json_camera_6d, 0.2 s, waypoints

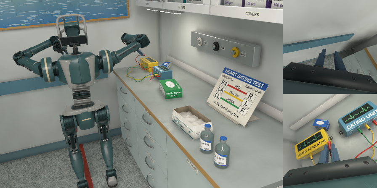R 5 -351 2224, 67 60 43, 9 51 -85, 10. L -687 -366 2265, 13 34 93, 99 -1 -13, 28. Base. Camera 722, -6 -92 -39
{"right": {"position": [0.005, -0.351, 2.224], "rotation": [0.733, -0.616, -0.288, 0.094, 0.511, -0.854], "gripper": 0.010}, "left": {"position": [-0.687, -0.366, 2.265], "rotation": [0.040, -0.940, 0.339, 0.991, -0.006, -0.133], "gripper": 0.028}, "base": [0.000, 0.000, 0.000]}

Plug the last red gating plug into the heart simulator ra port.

{"right": {"position": [0.005, -0.351, 2.224], "rotation": [0.734, -0.615, -0.288, 0.095, 0.513, -0.853], "gripper": 0.000}, "left": {"position": [-0.687, -0.366, 2.265], "rotation": [0.040, -0.940, 0.338, 0.991, -0.005, -0.132], "gripper": 0.028}, "base": [0.036, 0.011, 0.037]}
